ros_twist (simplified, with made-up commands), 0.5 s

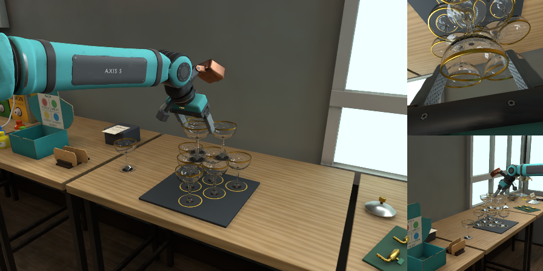R 627 82 241, 54 14 -83, -24 97 0, 84. Camera 6 -567 540, 66 66 -34, 71 -70 1

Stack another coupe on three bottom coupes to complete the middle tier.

twist: {linear: {x: 0.012, y: 0.002, z: -0.031}, angular: {x: 0.00, y: 0.00, z: 0.00}}
gripper: {position: 0.080}
